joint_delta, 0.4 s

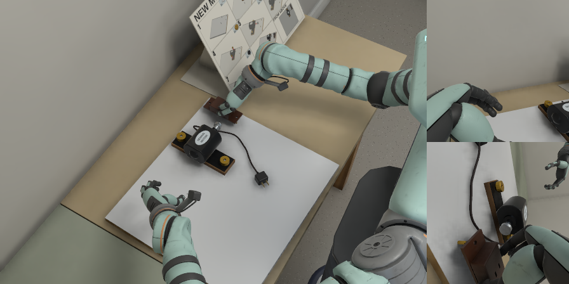R joints 34 26 -11 86 76 -76 -58, 592 -185 58, 53 -6 -85, 11 99 0, 22, tips 12 15 104, 12 61 105, 6 38 53. L joints 57 68 -63 102 77 -24 72, 557 157 153, -1 -71 -70, -100 2 0, 50, tips 13 -8 104, 18 -70 105, 4 -71 105. Torso joints 224. Base. Camera 142 731 1336, 27 -51 -82, -88 -47 0

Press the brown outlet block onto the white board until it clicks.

R503501501495500502496485t501521495i503480495m500500500 L500500500500500500500501t500500500i500500500m500500500 B500500500
